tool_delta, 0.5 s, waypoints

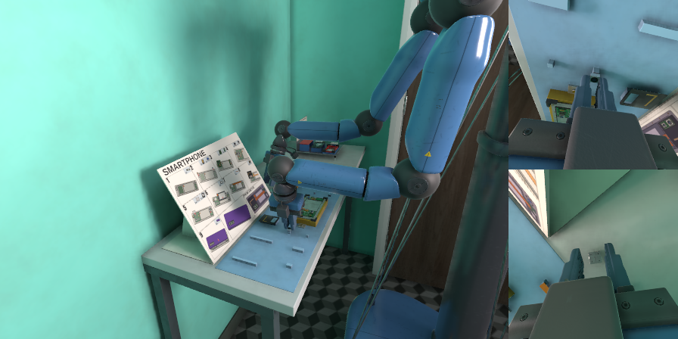R 38 486 1100, -30 93 -21, -59 0 81, 32. L 88 498 790, 13 95 28, -90 0 43, 11. Base. Camera 1309, -2 36 93, 100 5 0

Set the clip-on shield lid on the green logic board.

R500500500 L427467491500500501495 B500500500
